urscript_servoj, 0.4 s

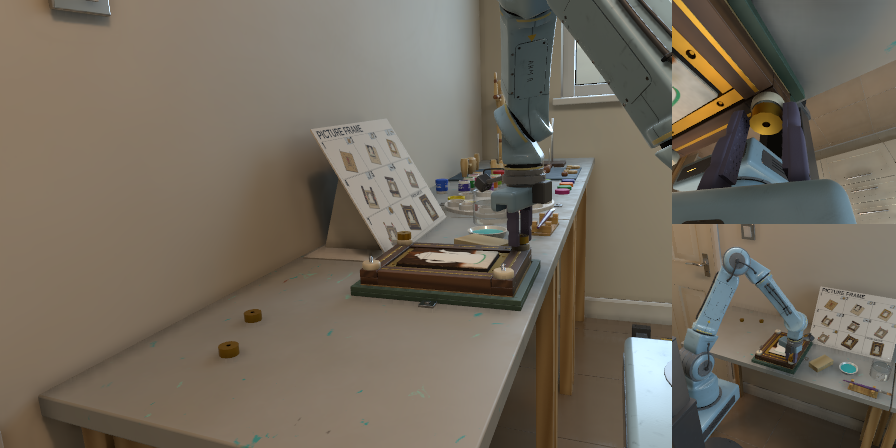R joints 13 30 -43 123 21 45 108, 338 -301 64, 0 0 -100, -32 -95 1, 32. Torso joints 398. Base. Camera 203 691 304, 44 -87 -20, -90 -43 -7
servoj([0.2322, 0.5259, -0.7585, 2.1418, 0.3633, 0.7934, 1.8829])
rq_move(141)
set_torso([0.398])
set_base([0.000, 0.000, 0.0000])

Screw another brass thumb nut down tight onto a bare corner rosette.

servoj([0.4192, 0.4624, -0.4787, 2.1254, 0.1798, 0.7217, 1.1689])
set_base([0.000, 0.000, -0.0001])
